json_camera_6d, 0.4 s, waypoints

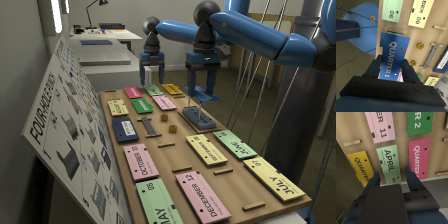R -69 -132 1027, -2 91 41, -94 12 -32, 71. L 103 -65 754, -2 91 41, -94 12 -32, 55. Base. Camera 372, 3 -91 -41
{"right": {"position": [-0.069, -0.132, 1.027], "rotation": [0.336, 0.390, -0.857, -0.942, 0.118, -0.315], "gripper": 0.071}, "left": {"position": [0.103, -0.065, 0.754], "rotation": [0.336, 0.394, -0.855, -0.942, 0.116, -0.316], "gripper": 0.055}, "base": [0.000, 0.000, 0.000]}

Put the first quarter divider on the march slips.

{"right": {"position": [-0.068, -0.131, 1.026], "rotation": [0.336, 0.391, -0.857, -0.942, 0.117, -0.316], "gripper": 0.071}, "left": {"position": [0.102, -0.047, 0.762], "rotation": [0.336, 0.394, -0.855, -0.942, 0.116, -0.316], "gripper": 0.049}, "base": [0.000, 0.000, 0.000]}
